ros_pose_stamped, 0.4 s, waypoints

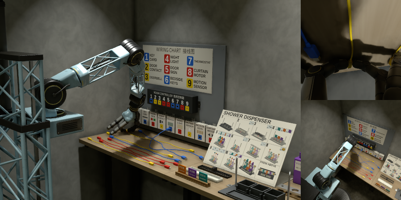R 796 287 7, 2 43 -90, -96 26 10, 9, tips 0 -18 157, 30 122 160, 0 14 160, -30 121 161. Base. Camera -885 -1632 700, 69 70 -18, 71 -70 0
pose: {position: {x: 0.7959, y: 0.2866, z: 0.0067}, orientation: {x: -0.582, y: 0.783, z: 0.170, w: 0.139}}
gripper: {position: 0.0090}
thumb: {thumb_x: 0.0000, thumb_y: -0.0183, thumb_z: 0.1570}
index: {index_x: 0.0303, index_y: 0.1219, index_z: 0.1596}
middle: {middle_x: 0.0000, middle_y: 0.0140, middle_z: 0.1600}
ring: {ring_x: -0.0303, ring_y: 0.1207, ring_z: 0.1606}
base: {forward: 0.0000, left: 0.0000, turn_left: 0.000}

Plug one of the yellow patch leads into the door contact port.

pose: {position: {x: 0.7957, y: 0.2867, z: 0.0049}, orientation: {x: -0.581, y: 0.783, z: 0.171, w: 0.140}}
gripper: {position: 0.0000}
thumb: {thumb_x: 0.0000, thumb_y: -0.0163, thumb_z: 0.1567}
index: {index_x: 0.0303, index_y: 0.1123, index_z: 0.1670}
middle: {middle_x: 0.0000, middle_y: 0.0091, middle_z: 0.1579}
ring: {ring_x: -0.0303, ring_y: 0.1124, ring_z: 0.1670}
